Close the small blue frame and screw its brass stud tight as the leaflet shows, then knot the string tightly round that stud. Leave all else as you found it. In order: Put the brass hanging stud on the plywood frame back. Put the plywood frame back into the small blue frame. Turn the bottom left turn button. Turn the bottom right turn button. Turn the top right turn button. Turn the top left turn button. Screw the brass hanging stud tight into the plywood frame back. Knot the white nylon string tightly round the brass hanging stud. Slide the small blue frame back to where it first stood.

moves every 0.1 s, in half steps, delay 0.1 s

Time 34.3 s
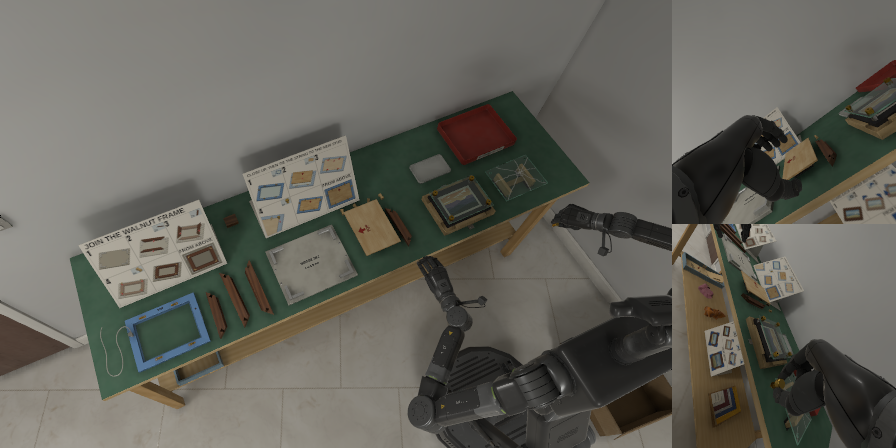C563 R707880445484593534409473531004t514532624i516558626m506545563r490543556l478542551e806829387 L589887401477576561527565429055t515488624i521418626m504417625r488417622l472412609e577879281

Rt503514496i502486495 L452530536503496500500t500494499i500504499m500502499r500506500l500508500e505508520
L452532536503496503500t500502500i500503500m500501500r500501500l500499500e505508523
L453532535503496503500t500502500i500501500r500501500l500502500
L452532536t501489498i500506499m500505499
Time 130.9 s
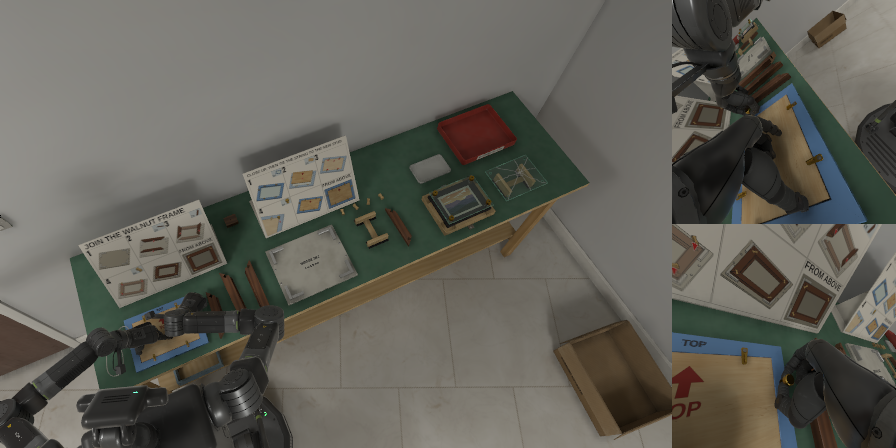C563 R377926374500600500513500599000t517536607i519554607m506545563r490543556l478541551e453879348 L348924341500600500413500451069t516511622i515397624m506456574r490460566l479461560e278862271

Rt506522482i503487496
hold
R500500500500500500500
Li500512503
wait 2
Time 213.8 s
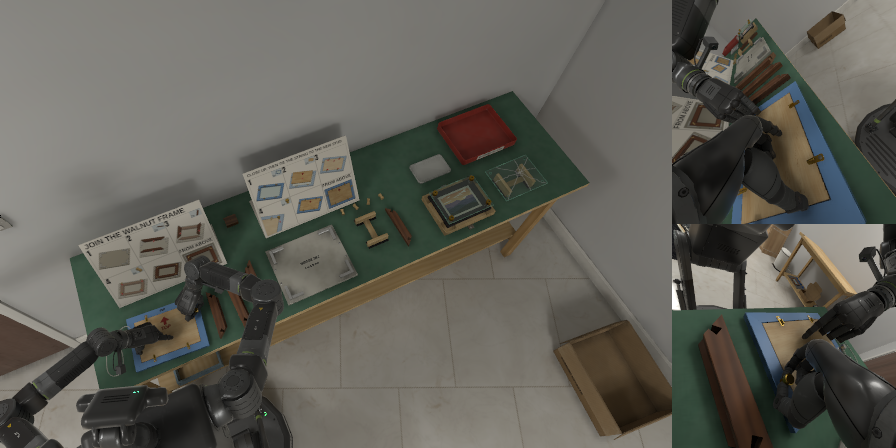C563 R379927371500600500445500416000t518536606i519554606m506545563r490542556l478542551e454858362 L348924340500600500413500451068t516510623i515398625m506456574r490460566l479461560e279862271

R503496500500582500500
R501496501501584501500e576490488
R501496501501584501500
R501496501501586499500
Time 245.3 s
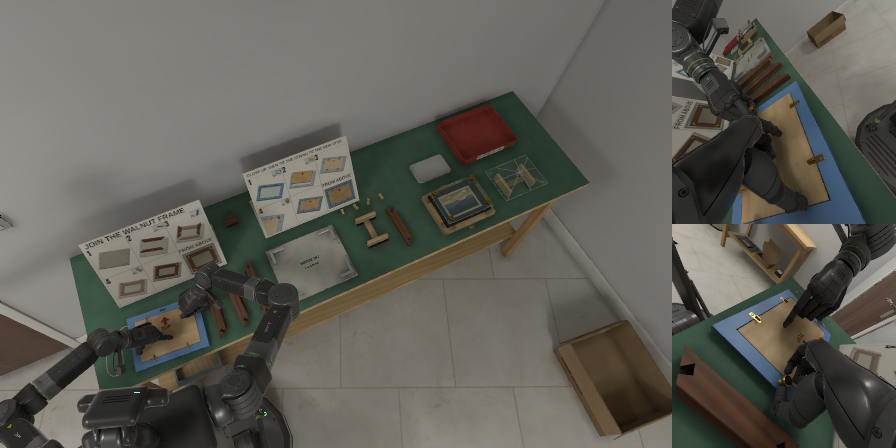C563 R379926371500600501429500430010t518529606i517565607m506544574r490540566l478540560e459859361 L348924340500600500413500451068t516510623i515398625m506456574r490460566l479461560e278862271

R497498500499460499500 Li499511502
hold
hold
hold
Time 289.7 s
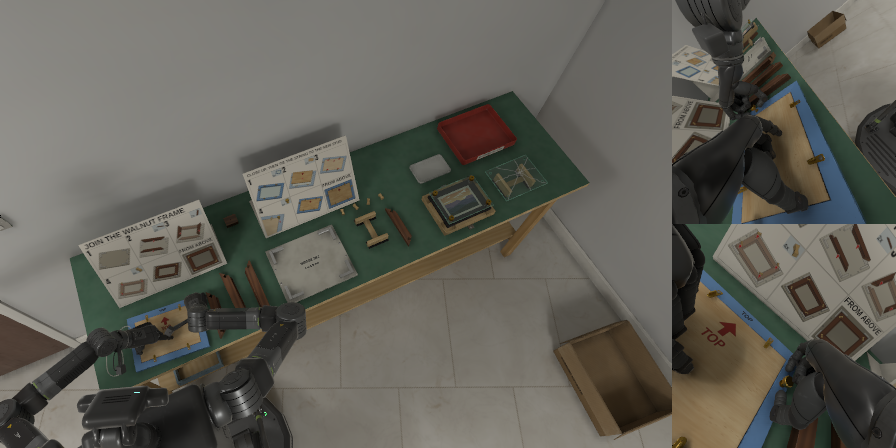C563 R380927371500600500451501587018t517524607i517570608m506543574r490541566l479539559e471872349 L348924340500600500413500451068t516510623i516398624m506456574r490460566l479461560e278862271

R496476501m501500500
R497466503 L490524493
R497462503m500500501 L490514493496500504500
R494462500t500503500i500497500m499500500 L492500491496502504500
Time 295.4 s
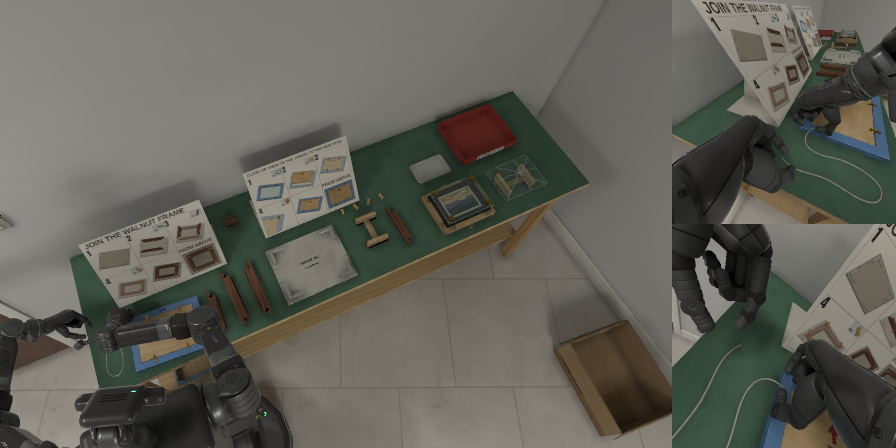C563 R317924356500600500469500595013t517527606i517567607m506543575r490540566l479539559e404869344 L290912348553582477459500409010t515471624i515436626m506456575r490460566l478461560e273856267

R503526500500500500500
R504524499
R501522499
R501518499
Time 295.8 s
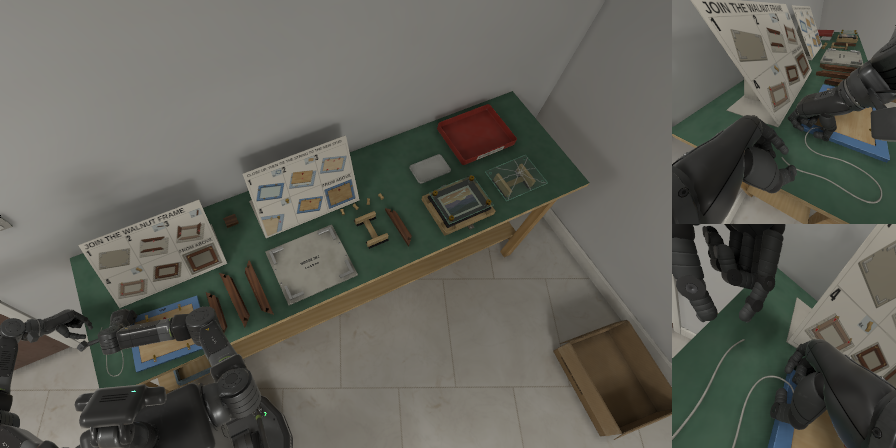C563 R317929357501600500469500595013t517527606i517567607m506543575r490540566l479539559e404870343 L290912348553582477460500409010t515471624i515436626m506456575r490460566l478461560e273856267

R501512499
hold
hold
Rt500502500i500498501
Rt500505500i500496501
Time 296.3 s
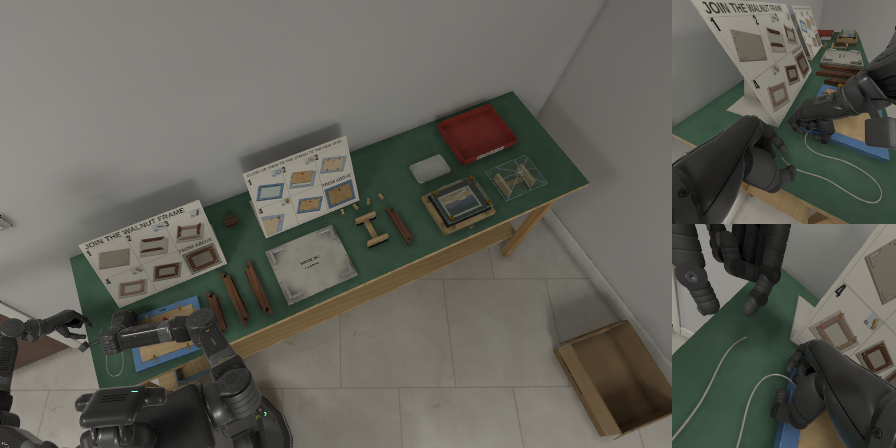C563 R317931357500600500469500595013t517527606i517567607m506543574r490540566l479539559e404871342 L290912348553582477460500409010t515471624i515436626m506456575r490460566l478461560e273856267

hold
Ri500496501
Ri500496500
Rt500502500i500496500
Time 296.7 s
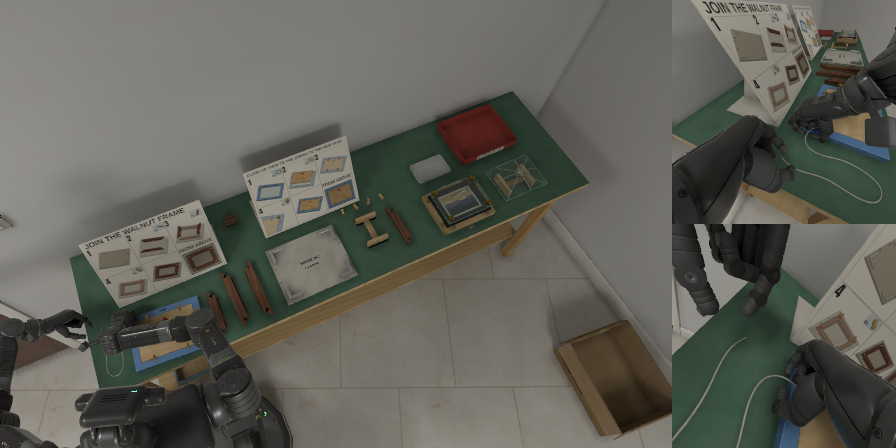C563 R317931357500600500469500595007t517531606i518563607m506543574r490540566l479539559e404871342 L290912348553582477459500409010t515471624i515436626m506456575r490460566l478461560e273856267

Rt500502500i500496500
Rt500503500i500496501
Rt500503500i500496501
Rt500503500i500496501
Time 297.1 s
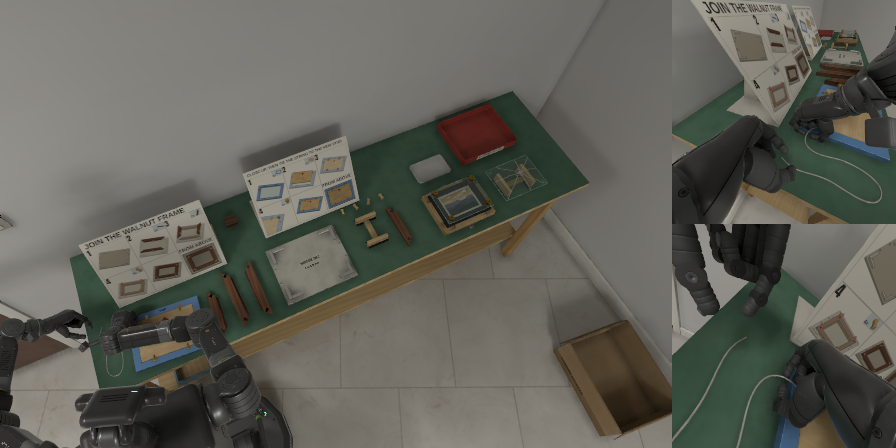C563 R317931357500600500469500595002t517534606i518559607m506543574r490540566l479539559e404871342 L290912348553582477459500409010t515471624i515436626m506456575r490460566l478461560e273856267

Rt500503500i500496500
Ri501495500
Rt500503500
Ri501496500
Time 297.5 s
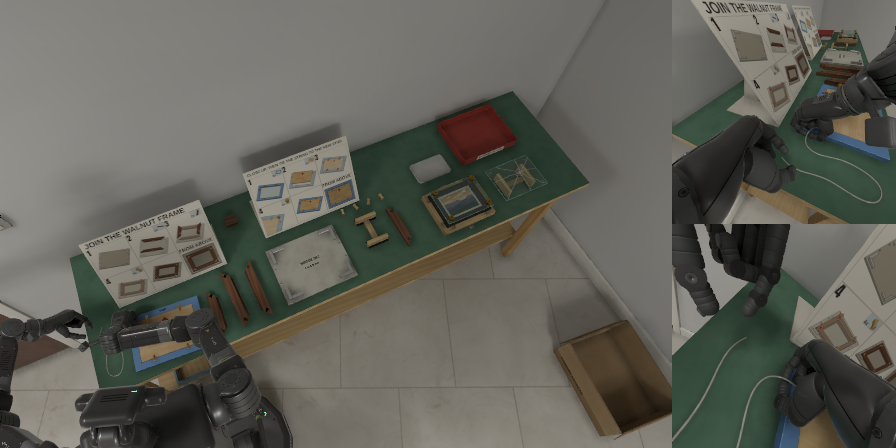C563 R317931357500600500469500595000t518537606i519553607m506543574r490540566l479539559e404871342 L290912348553582477460500409010t515471624i515436626m506456575r490460566l478461560e273856267

Rt500504500i500496500
Rt500504500
Rt500504500i500496499
Rt500505500
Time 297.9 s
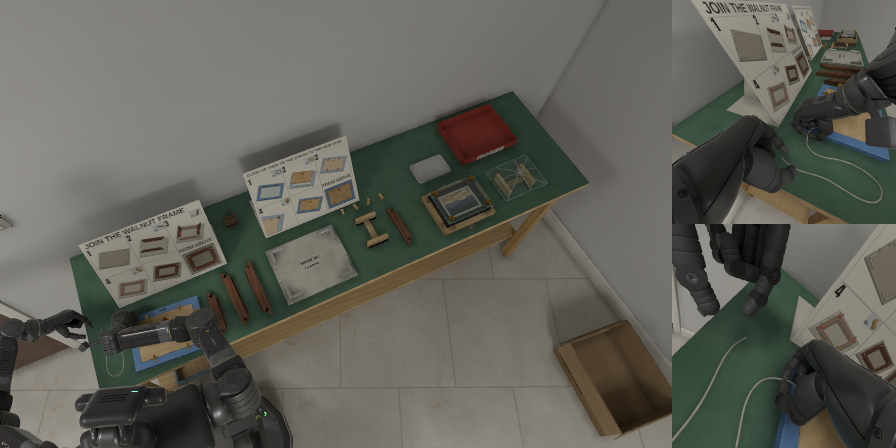C563 R317931357500600500469500595000t518541607i519551608m506543574r490540566l479539559e404871342 L290912348553582477460500409010t515471624i515436626m506456575r490460566l478461560e273856267

hold
Rt501504497i501496498m500500499
Rt501511493i502490493m500500497r500500498l500500498
Rt503517488i504484488r500500497l501500497
Rt503518488i504483488m500500497r500500497
Rm500500497r500500497l501501497
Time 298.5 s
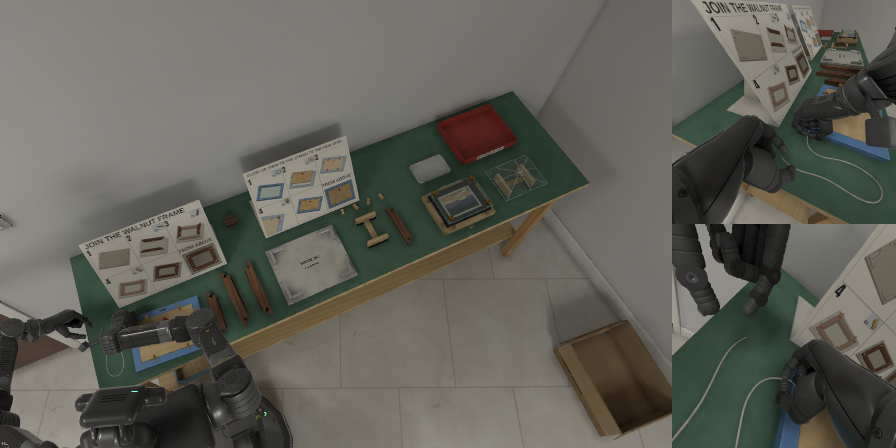C563 R317931357500600500469500595000t518542606i520550607m507543572r490540563l479539557e404871342 L290912348553582477459500409010t515471624i515436626m506456575r490460566l478461560e273856267

Ri504484488m500500497r500500497
Rm500500497r500500497l500500498
Rm500500497r500500497l500500498
Rm500500497l500500498
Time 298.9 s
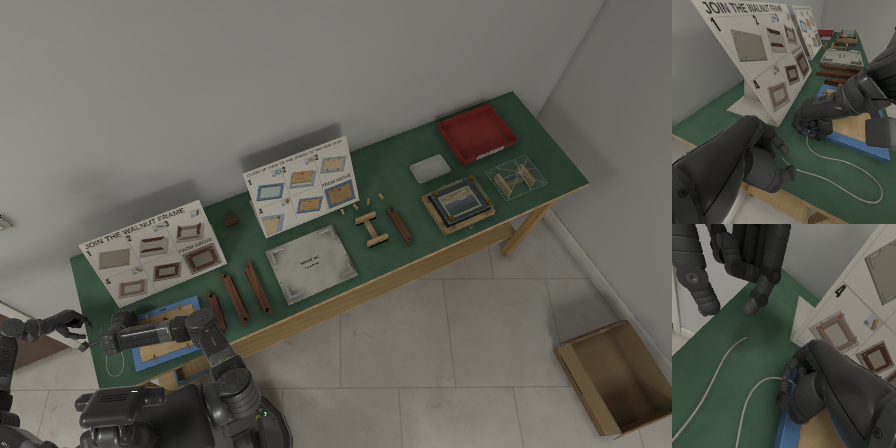C563 R317931357500600500469500595000t517542606i519550607m507544568r490540560l479540554e404871342 L290912348553582477459500409010t515471624i515436626m506456575r490460566l478461560e273856267

R506500497m500500497r500501498l500501498
R504498496m500500497
R505494493503498500500m500501498r499501499l500501499
R503488492506496503500r499501499l500501499
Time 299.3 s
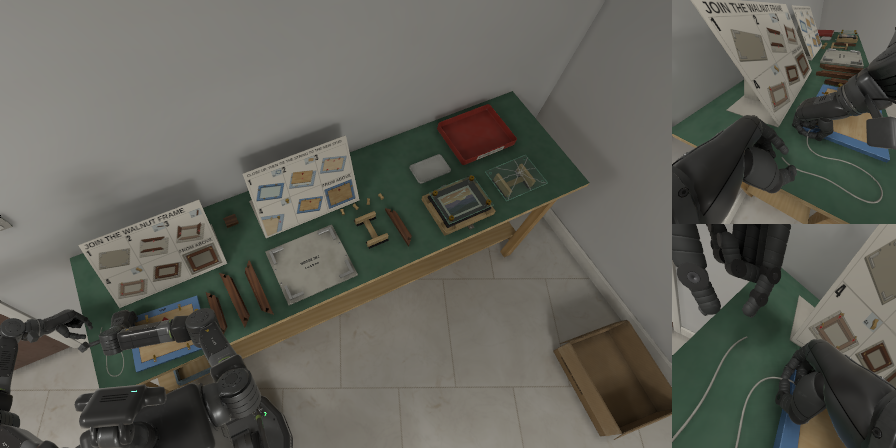C563 R317931356500600500468500595000t517542606i519550607m507544564r490541557l479541552e404871342 L290912348553582477460500409010t515471624i515436626m506456575r490460566l478461560e273856267

R503482489508496503500t502514491i503487491m500501499
R503480489508496503500t502509495i502491495m500501498r500501498l500501499
R502480487508494503500t502508495i502492495m500501499r500501499
R502480490508494503500r500502499
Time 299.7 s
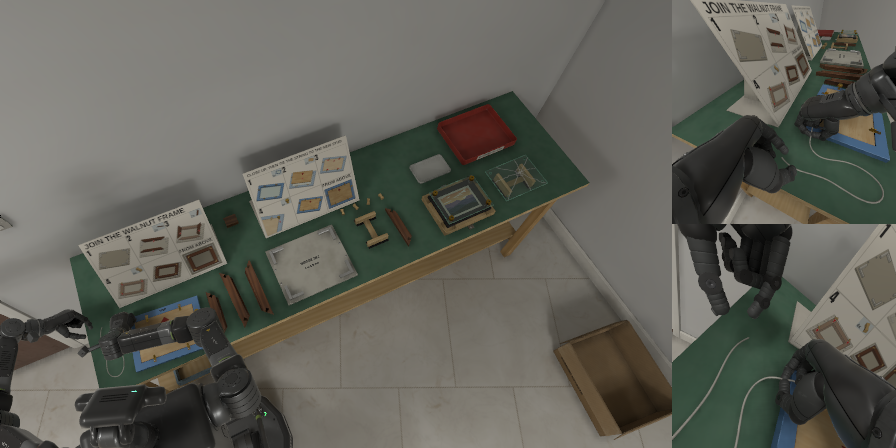C563 R317928354498600506465494594000t517541606i519550607m507545562r490542556l478542551e405871343 L290912348553582477460500409010t515471624i515436626m506456575r490460566l478461560e273856267

R502480487511492506500i502491495
R503480489515490508500t502510495
R503484486518490508500t502510494i502491494
R503486489517492506500
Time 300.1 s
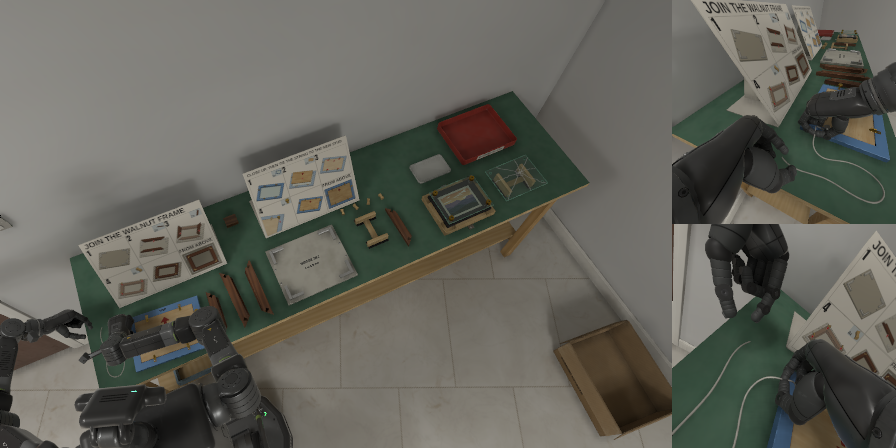C563 R317925353493599515460484590000t517541606i519550607m507546562r490543555l478542551e407871344 L290912348553582477460500409010t515471624i515436626m506456575r490460566l478461560e273856267

R503490494510494505500t502511494i502490494
R503496503501500501500t502511493
R501502510492504497500t502512493i502490493
R501506513486508494500i502489493e489490500
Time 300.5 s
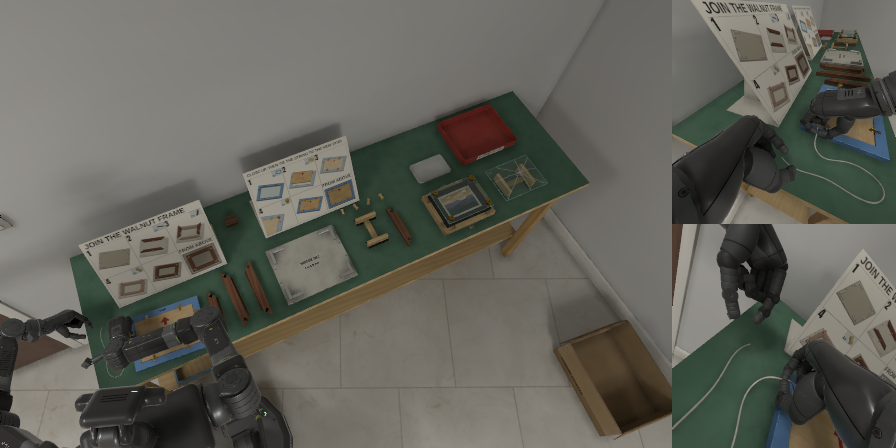C563 R317924353492598518459480589000t517541606i520550607m507546562r490544555l478542551e408871344 L290912348553582477460500409010t515471624i515436626m506456575r490460566l478461560e273856267

R501506516482510492500
R502508517480512493500t502513492i502489492
R504510516480510493500
R504512513485508495500i502488492
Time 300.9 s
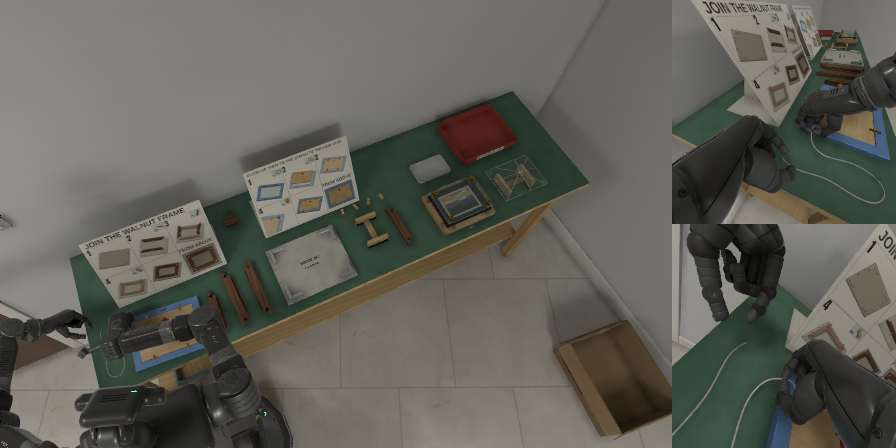C563 R317926355497600506465493593000t517541606i520550607m507546562r490544555l478542551e406870344 L290912348553582477460500409010t515471624i515436626m506456575r490460566l478461560e273856267

R502514509490506495500
R501518504494504497500t502514491i502488491
R501518501i502487491
R503514500t502515491
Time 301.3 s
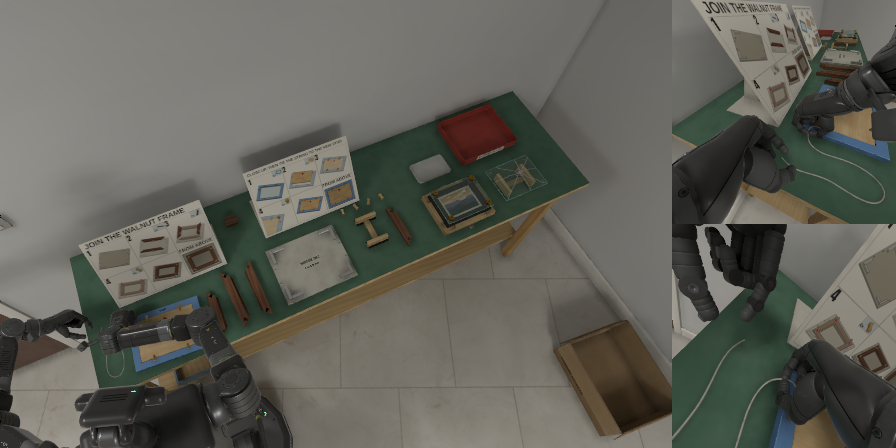C563 R317930357500600500468500595000t517541606i520550607m507546562r490544555l478542551e404870342 L290912348553582477459500409010t515471624i515436626m506456575r490460566l478461560e273856267

Ri503487491
R503502500t502511494i502490494
Rt501508495i501492495
Rt502508495
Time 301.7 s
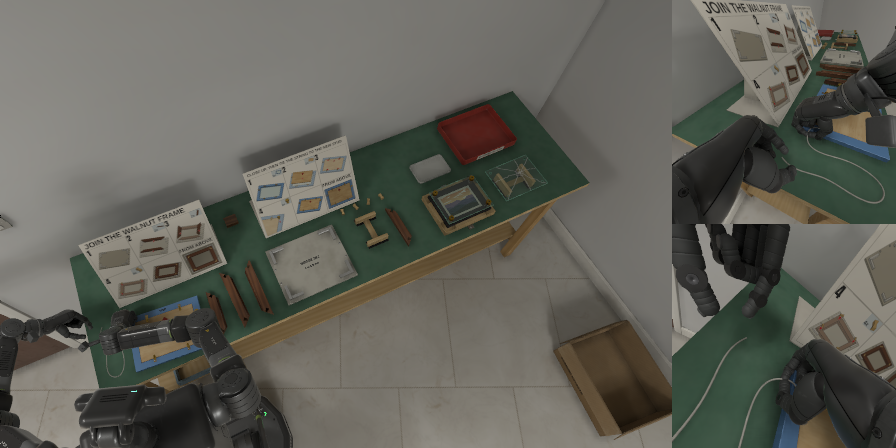C563 R317931357500600500468500595000t517541606i519550607m507546562r490544555l478542551e404871342 L290912348553582477460500409010t515471624i515436626m506456575r490460566l478461560e273856267

R504498499
hold
hold
Rt501505497i500496497m500499503r500499502l501499502
Rt500498499i498503499m500499506r500498506l501499503
